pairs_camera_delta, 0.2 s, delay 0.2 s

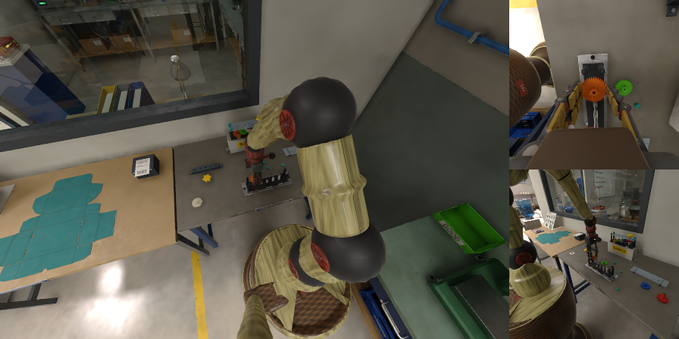R 3 43 903, 0 54 84, -28 -81 52, 51. Base. Camera 891, 0 -54 -84

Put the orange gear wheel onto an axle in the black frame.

position x=+0 y=+12 z=+18 rotation rx=+0.0 ry=-0.1 rz=+0.0 grip=-9 | base forward=+0 left=+0 turn_left=+0.0
